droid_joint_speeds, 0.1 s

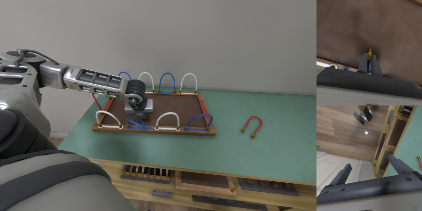R joints -2 135 6 132 -53 63 -110, 301 -291 1054, 0 0 -100, 56 83 0, 110. L joints 88 75 -108 126 -124 76 98, 385 342 883, 28 23 -93, 62 -78 0, 12. Torso joints 417. Base. Head 35 41. Camera 108 49 1298, 61 44 -66, 58 -81 0

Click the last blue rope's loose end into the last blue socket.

[0.01, 0.00, 0.00, 0.01, 0.00, 0.00, 0.00, 0.00, 0.16, -0.01, 0.20, -0.32, 0.95, 0.10, -0.59, 1.00, 0.000, 0.000, 0.000, 0.00, 0.00, 0.00]
